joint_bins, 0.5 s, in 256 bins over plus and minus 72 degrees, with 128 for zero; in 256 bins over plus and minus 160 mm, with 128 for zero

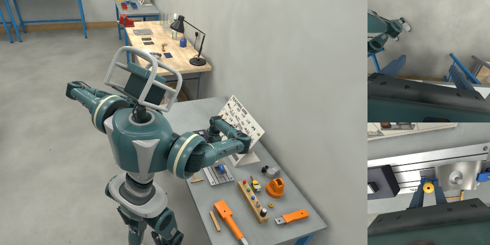R joints 74 21 -98 72 80 -73 -95, 518 -101 875, -1 0 -100, -52 -85 0, 25. L joints 70 85 -97 129 72 -71 2, 300 344 930, 1 0 -100, 71 70 0, 110. Torso joints 484. Base. Camera -530 -558 1956, 66 42 -62, 57 -82 5

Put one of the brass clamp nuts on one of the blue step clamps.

125 129 132 128 125 126 233 1 128 128 128 128 128 128 128 255 128 128 128 128
